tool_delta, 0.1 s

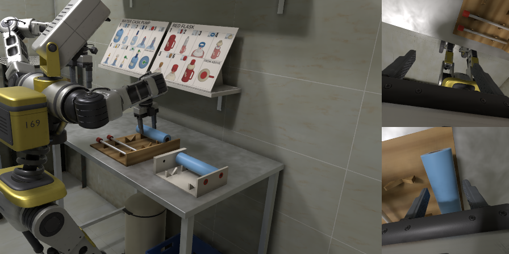R -171 511 1508, 10 99 10, 69 -14 71, 65. L -449 292 1412, 0 100 0, 76 0 -65, 110. Base. Camera 573, 2 31 95, 100 -6 0

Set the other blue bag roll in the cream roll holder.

R500500521500500500500
